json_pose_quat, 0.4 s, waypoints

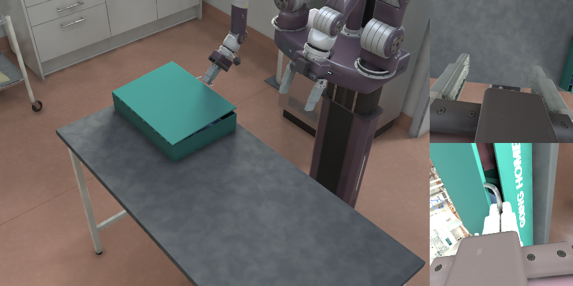R 237 -449 116, 72 -1 -69, -69 0 -72, 6. L 424 181 473, 38 -2 -93, -5 -100 0, 92. Base. Camera 1330 913 1317, -48 -58 -66, -77 64 0
{"right": {"position": [0.237, -0.449, 0.116], "rotation": [0.275, -0.648, 0.651, -0.283], "gripper": 0.006}, "left": {"position": [0.424, 0.181, 0.473], "rotation": [0.005, 0.981, -0.023, 0.193], "gripper": 0.092}, "base": [0.000, 0.000, 0.000]}

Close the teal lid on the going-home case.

{"right": {"position": [0.237, -0.447, 0.097], "rotation": [0.284, -0.644, 0.652, -0.283], "gripper": 0.005}, "left": {"position": [0.424, 0.182, 0.473], "rotation": [0.006, 0.981, -0.023, 0.193]}}
